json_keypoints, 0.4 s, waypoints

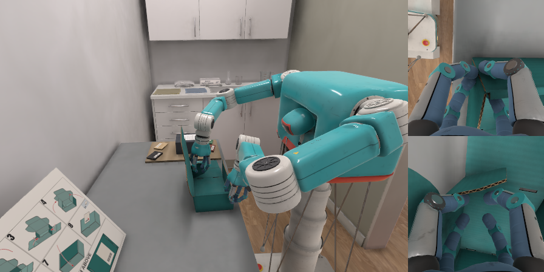R 486 -74 867, 12 2 -99, -84 54 -9, 28, tips 0 -20 123, 22 0 123, 0 21 123, -21 0 123. L 359 109 842, 20 9 -98, 55 82 18, 9, tips 0 14 121, 6 0 118, 0 -8 119, -12 0 120. Base. Camera 477 745 1374, -2 -92 -40, -100 2 -1
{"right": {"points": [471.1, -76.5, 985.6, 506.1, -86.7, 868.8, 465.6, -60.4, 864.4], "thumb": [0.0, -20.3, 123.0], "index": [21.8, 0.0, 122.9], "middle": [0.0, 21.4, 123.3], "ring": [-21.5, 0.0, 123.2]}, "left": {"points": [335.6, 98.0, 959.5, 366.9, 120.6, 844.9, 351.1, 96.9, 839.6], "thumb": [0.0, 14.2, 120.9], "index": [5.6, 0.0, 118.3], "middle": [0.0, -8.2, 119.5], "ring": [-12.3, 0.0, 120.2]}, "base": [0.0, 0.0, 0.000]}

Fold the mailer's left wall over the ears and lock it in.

{"right": {"points": [479.4, -74.9, 958.2, 514.1, -85.5, 841.1, 472.3, -58.4, 837.0], "thumb": [0.0, -21.4, 123.3], "index": [21.3, 0.0, 122.6], "middle": [0.0, 20.9, 122.9], "ring": [-21.2, 0.0, 122.8]}, "left": {"points": [335.8, 98.2, 958.5, 364.7, 117.5, 843.2, 353.5, 100.7, 839.4], "thumb": [1.0, 6.7, 116.9], "index": [1.0, 0.0, 115.7], "middle": [0.0, -1.8, 115.8], "ring": [-5.4, 3.0, 116.8]}}
